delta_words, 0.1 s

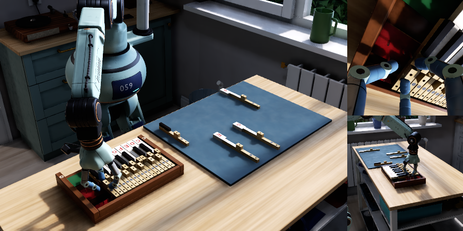R -211 779 909, 8 99 8, 72 -11 68, 33, tips 0 -22 146, 24 12 146, -21 12 146. Base. Camera 837, -1 52 85, 100 1 0

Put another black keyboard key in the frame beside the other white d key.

R up 7 near 1 tipaway 0 open 3t500497500i501504501m499500500 B500500500
